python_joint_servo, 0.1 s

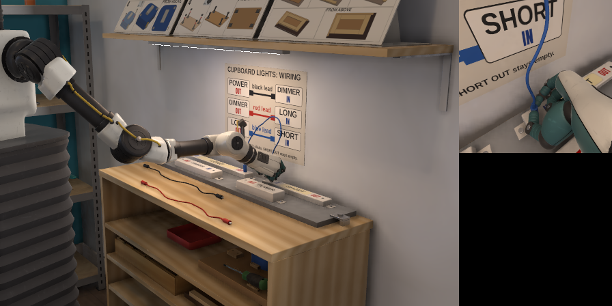R joints 29 30 55 13 -34 71, 614 -552 52, 61 24 -75, 40 -91 3, 2, tips 18 33 107, 19 56 109, 7 45 63, -10 44 56, -22 42 51. Torso joints 438. Base. Camera -928 -1509 568, 78 57 -24, 59 -81 0
arm.servo_j([0.498, 0.526, 0.961, 0.218, -0.590, 1.235])
arm.gripper.move(0.002)
arm.move_thumb(0.018, 0.033, 0.107)
arm.move_index(0.019, 0.056, 0.109)
arm.move_middle(0.007, 0.045, 0.063)
arm.move_ring(-0.010, 0.044, 0.056)
arm.move_little(-0.022, 0.042, 0.051)
torso.move(0.438)
base.move(0.000, 0.000, 0.000)

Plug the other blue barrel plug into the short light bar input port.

arm.servo_j([0.500, 0.524, 0.948, 0.218, -0.582, 1.232])
arm.gripper.move(0.000)
arm.move_thumb(0.019, 0.046, 0.099)
arm.move_index(0.022, 0.039, 0.098)
arm.move_ring(-0.010, 0.043, 0.056)
arm.move_little(-0.021, 0.042, 0.051)
